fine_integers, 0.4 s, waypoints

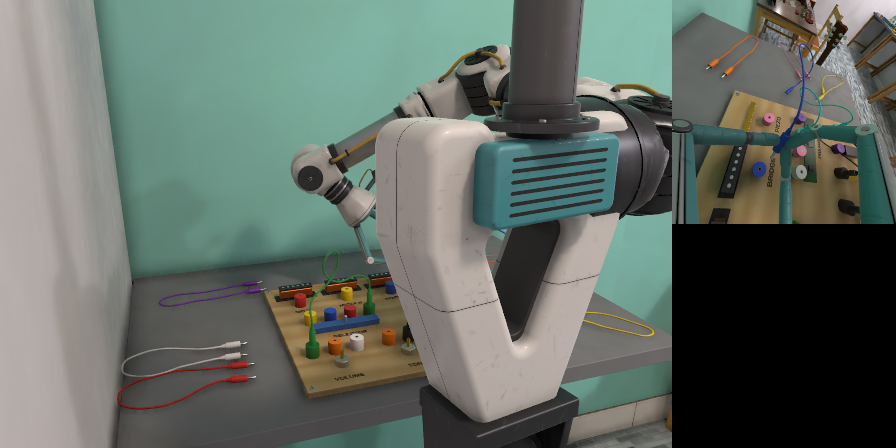R 539 -256 95, -29 -68 -67, -92 40 0, 5, tips 0 -12 165, 4 5 165, -5 5 165. Base. Camera -343 344 516, 86 -41 -31, -43 -90 -1
53901,-25650,9460,13091,-19937,5763,451,0,-1214,16455,433,548,16518,-452,514,16548,0,0,0

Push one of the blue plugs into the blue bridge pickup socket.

53940,-25514,4318,13072,-19852,5865,228,0,133,15709,-878,-542,15425,950,-593,15504,1,-32,5
